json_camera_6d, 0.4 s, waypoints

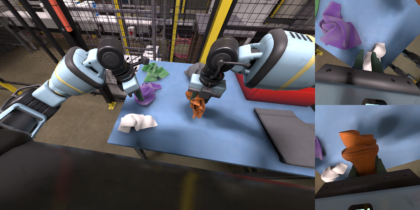R 170 -11 448, -1 58 81, 95 25 -17, 36. L -76 -39 468, 27 52 81, 33 74 -58, 22. Base. Head 8 54. Camera 501, 0 -58 -81
{"right": {"position": [0.170, -0.011, 0.448], "rotation": [0.304, -0.774, 0.555, 0.952, 0.252, -0.171], "gripper": 0.036}, "left": {"position": [-0.076, -0.039, 0.468], "rotation": [0.904, -0.426, -0.026, 0.333, 0.742, -0.582], "gripper": 0.022}, "base": [0.000, 0.000, 0.000], "head": [0.148, 0.951]}

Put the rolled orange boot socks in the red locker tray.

{"right": {"position": [0.170, -0.011, 0.447], "rotation": [0.305, -0.774, 0.555, 0.952, 0.252, -0.171], "gripper": 0.036}, "left": {"position": [-0.076, -0.039, 0.468], "rotation": [0.904, -0.426, -0.026, 0.333, 0.742, -0.582], "gripper": 0.022}, "base": [0.003, -0.009, 0.000], "head": [0.145, 0.951]}
